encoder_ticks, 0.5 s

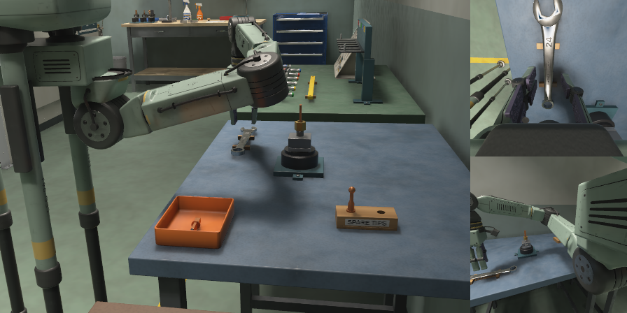R joints 9 103 -74 110 108 -101 21, 524 325 942, 0 0 -100, 99 -12 0, 44. Torso joints 603. Base. Camera 564 -1074 1292, -5 95 -32, 100 4 -2
2155,3217,1211,3298,3275,901,2282,44,603,0,0,2048

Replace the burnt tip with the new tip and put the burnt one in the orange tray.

2163,3168,1162,3336,3216,941,2291,44,603,0,0,2048
